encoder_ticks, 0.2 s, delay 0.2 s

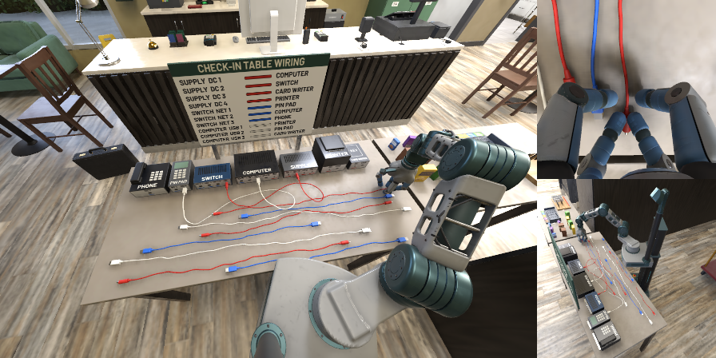R joints 53 -41 44 85 1 51 8, 608 -226 25, 1 -2 -100, 94 -35 1, 24, tips 0 -28 157, 28 0 157, 0 15 158, -14 0 158. Torso joints 579. Base. Head 16 54. Camera 10 183 721, 57 16 -81, 28 -96 0
2645,1577,2545,3011,2065,2630,2144,24,0,-28,157,28,0,157,0,15,158,-14,0,158,579,0,0,2048,2230,2662

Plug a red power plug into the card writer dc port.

2645,1578,2542,3010,2065,2633,2144,9,0,-28,157,29,0,157,0,5,156,-3,0,154,579,0,0,2048,2229,2662
